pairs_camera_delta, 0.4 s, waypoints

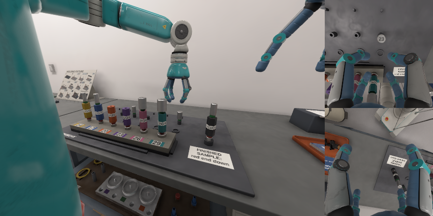R 231 -62 148, 0 95 30, -64 -23 73, 126, tips 0 -73 123, 72 0 123, 0 72 123, -72 0 123. L 58 -37 422, -1 96 28, 90 -11 42, 51, tips 0 32 123, 32 0 123, 0 -32 123, -32 0 123. Base. Head 50 18. Camera 1080, 0 -95 -30

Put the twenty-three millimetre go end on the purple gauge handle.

R: position x=+0 y=+0 z=+0 | L: position x=+20 y=+30 z=+49 rotation rx=+0.5 ry=+0.6 rz=-0.3 thumb thumb_x=+0 thumb_y=+0 thumb_z=+0 index index_x=+0 index_y=+0 index_z=+0 middle middle_x=+0 middle_y=+0 middle_z=+0 ring ring_x=+0 ring_y=+0 ring_z=+0
